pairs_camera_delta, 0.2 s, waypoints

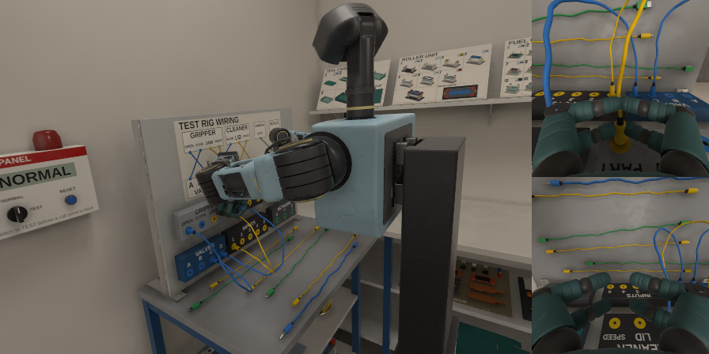R 68 63 1135, 8 97 23, -60 23 -77, 20, tips 19 -18 109, 19 18 109, -19 18 109, -19 -19 109. L -115 158 1066, 7 97 23, -60 23 -77, 0, tips 19 5 107, 19 -5 107, -19 -11 107, -19 11 107. Base. Camera 602, -8 -97 -23

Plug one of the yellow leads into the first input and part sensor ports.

R: position x=-1 y=+0 z=+1 rotation rx=-0.1 ry=+0.0 rz=-0.1 grip=+1 thumb thumb_x=+0 thumb_y=-1 thumb_z=+0 index index_x=+0 index_y=+0 index_z=+0 middle middle_x=+0 middle_y=+0 middle_z=+0 ring ring_x=+0 ring_y=+0 ring_z=+0 | L: position x=-7 y=+0 z=+5 rotation rx=-0.1 ry=+0.0 rz=-0.1 thumb thumb_x=+0 thumb_y=-10 thumb_z=-10 index index_x=+0 index_y=+17 index_z=-16 middle middle_x=+0 middle_y=+19 middle_z=-17 ring ring_x=+0 ring_y=-18 ring_z=-17
